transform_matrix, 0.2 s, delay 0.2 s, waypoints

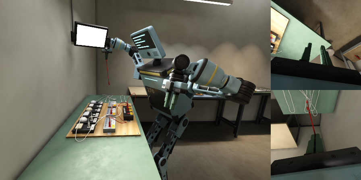R 302 -674 461, -6 -34 -94, 98 -18 1, 2. L 367 418 244, 20 1 -98, -3 100 0, 27. Base. Camera 826 845 443, -51 -83 -21, -86 52 5
right matrix: 0.175 0.983 -0.058 0.302 0.922 -0.184 -0.341 -0.674 -0.346 0.006 -0.938 0.461; gripper: 0.002
left matrix: -0.978 -0.026 0.205 0.367 -0.026 1.000 0.006 0.418 -0.205 0.001 -0.979 0.244; gripper: 0.027
base: 0.000 0.000 0.000

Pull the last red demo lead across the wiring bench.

right matrix: 0.168 0.984 -0.054 0.302 0.925 -0.177 -0.336 -0.674 -0.341 0.006 -0.940 0.461; gripper: 0.000
left matrix: -0.979 -0.023 0.202 0.367 -0.021 1.000 0.011 0.418 -0.203 0.006 -0.979 0.244
base: 0.000 -0.001 0.001
